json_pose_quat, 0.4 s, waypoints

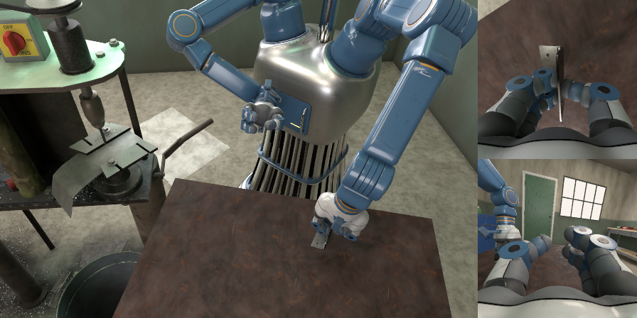R 440 95 206, 78 52 36, 54 -84 6, 14, tips 0 -19 115, 15 18 117, -15 18 117. L 513 355 89, -8 -18 -98, -22 96 -16, 0, tips 0 15 106, 15 -4 110, -15 -4 110. Camera 1000 496 771, -54 -46 -71, -64 77 0
{"right": {"position": [0.440, 0.095, 0.206], "rotation": [0.215, -0.536, -0.180, -0.797], "gripper": 0.014, "thumb": [0.000, -0.019, 0.115], "index": [0.015, 0.018, 0.117], "middle": [-0.015, 0.018, 0.117]}, "left": {"position": [0.513, 0.355, 0.089], "rotation": [0.048, 0.106, -0.989, 0.088], "gripper": 0.000, "thumb": [0.000, 0.015, 0.106], "index": [0.015, -0.004, 0.110], "middle": [-0.015, -0.004, 0.110]}}

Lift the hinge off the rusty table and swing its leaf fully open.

{"right": {"position": [0.442, 0.107, 0.203], "thumb": [0.000, -0.020, 0.116], "index": [0.015, 0.018, 0.118], "middle": [-0.015, 0.018, 0.118]}, "left": {"position": [0.512, 0.333, 0.129], "rotation": [0.129, 0.400, -0.886, 0.197], "thumb": [0.000, 0.008, 0.102], "index": [0.015, 0.005, 0.102], "middle": [-0.015, 0.005, 0.102]}}
